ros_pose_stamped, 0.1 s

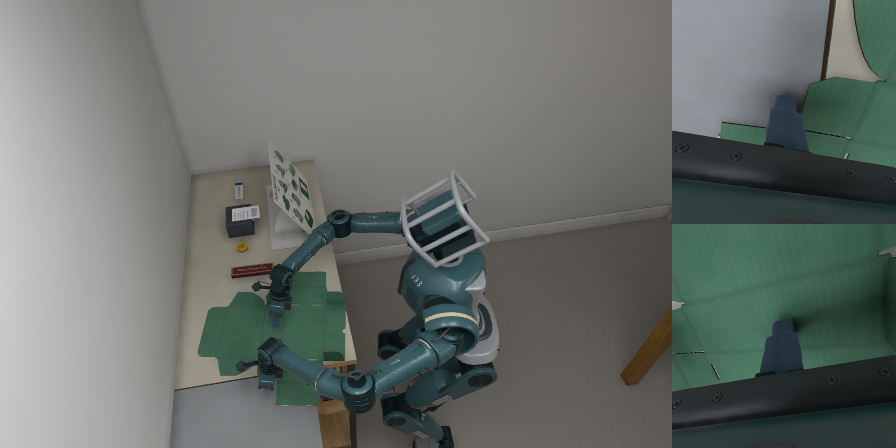R 588 13 17, 18 26 -95, -2 -96 -26, 0. L 595 242 14, 18 -1 -98, -3 -100 0, 0. Base. Camera 314 993 1464, 3 -71 -70, -100 -1 -4
right_pose: {position: {x: 0.5881, y: 0.0126, z: 0.0167}, orientation: {x: -0.987, y: 0.023, z: -0.089, w: 0.132}}
right_gripper: {position: 0.0000}
left_pose: {position: {x: 0.5954, y: 0.2424, z: 0.0136}, orientation: {x: 0.996, y: -0.016, z: 0.093, w: 0.003}}
left_gripper: {position: 0.0000}
base: {forward: 0.0000, left: 0.0000, turn_left: 0.000}

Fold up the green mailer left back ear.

right_pose: {position: {x: 0.5887, y: 0.0128, z: 0.0108}, orientation: {x: -0.987, y: 0.023, z: -0.087, w: 0.131}}
left_pose: {position: {x: 0.5954, y: 0.2303, z: 0.0091}, orientation: {x: 0.996, y: -0.013, z: 0.092, w: 0.001}}
base: {forward: 0.0000, left: 0.0001, turn_left: 0.000}
